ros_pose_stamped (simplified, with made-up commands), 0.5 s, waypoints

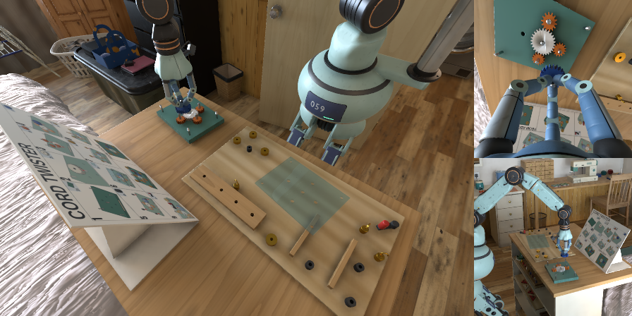R 443 -301 922, 0 0 -100, 26 96 0, 2, tips 0 -9 146, 8 4 147, -9 4 147. Base. Camera 741 173 1306, -47 -42 -78, -64 76 -2
pose: {position: {x: 0.4435, y: -0.3005, z: 0.9215}, orientation: {x: 0.133, y: 0.991, z: 0.001, w: 0.002}}
gripper: {position: 0.0025}
thumb: {thumb_x: 0.0000, thumb_y: -0.0095, thumb_z: 0.1461}
index: {index_x: 0.0076, index_y: 0.0042, index_z: 0.1466}
middle: {middle_x: -0.0086, middle_y: 0.0040, middle_z: 0.1468}
base: {forward: 0.0000, left: 0.0000, turn_left: 0.000}

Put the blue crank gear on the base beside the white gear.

pose: {position: {x: 0.3975, y: -0.3801, z: 0.8910}, orientation: {x: 0.103, y: 0.995, z: -0.001, w: 0.002}}
gripper: {position: 0.0000}
thumb: {thumb_x: 0.0000, thumb_y: -0.0003, thumb_z: 0.1414}
index: {index_x: -0.0068, index_y: -0.0037, index_z: 0.1380}
middle: {middle_x: 0.0063, middle_y: -0.0034, middle_z: 0.1381}
